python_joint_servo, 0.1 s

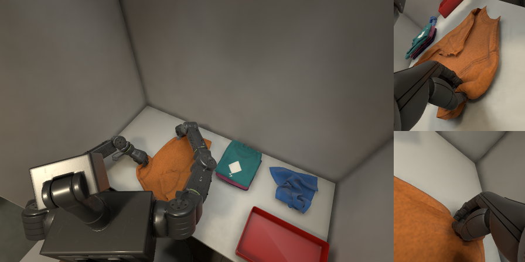R joints 57 20 -57 44 71 -44 -26, 683 -157 12, 2 2 -100, 81 59 3, 0, tips 15 38 102, 18 49 105, 4 48 104, -11 43 102, -23 45 92. L joints 51 29 -68 79 93 -67 -70, 479 51 13, -1 -4 -100, 27 96 -4, 0, tips 15 -36 102, 19 -50 105, 3 -48 104, -11 -44 102, -24 -46 92. Torso joints 741. Base. Camera -119 -267 1069, 62 0 -78, -1 -100 -1
right.servo_j([0.995, 0.347, -1.003, 0.762, 1.242, -0.774, -0.457])
right.gripper.move(0.000)
right.move_thumb(0.015, 0.038, 0.102)
right.move_index(0.018, 0.049, 0.105)
right.move_middle(0.004, 0.048, 0.104)
right.move_ring(-0.011, 0.043, 0.102)
right.move_little(-0.023, 0.045, 0.092)
left.servo_j([0.882, 0.501, -1.180, 1.376, 1.624, -1.176, -1.224])
left.gripper.move(0.000)
left.move_thumb(0.015, -0.036, 0.102)
left.move_index(0.019, -0.050, 0.105)
left.move_middle(0.003, -0.048, 0.104)
left.move_ring(-0.011, -0.044, 0.102)
left.move_little(-0.024, -0.046, 0.092)
torso.move(0.741)
base.move(0.000, 0.000, 0.000)

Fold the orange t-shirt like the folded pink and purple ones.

right.servo_j([0.995, 0.358, -1.004, 0.783, 1.236, -0.783, -0.441])
right.move_thumb(0.015, 0.051, 0.095)
right.move_index(0.017, 0.037, 0.100)
right.move_middle(0.004, 0.043, 0.102)
left.servo_j([0.889, 0.507, -1.176, 1.398, 1.626, -1.185, -1.204])
left.move_thumb(0.015, -0.050, 0.095)
left.move_index(0.017, -0.037, 0.100)
left.move_middle(0.004, -0.044, 0.102)
left.move_ring(-0.011, -0.045, 0.102)
left.move_little(-0.023, -0.046, 0.092)
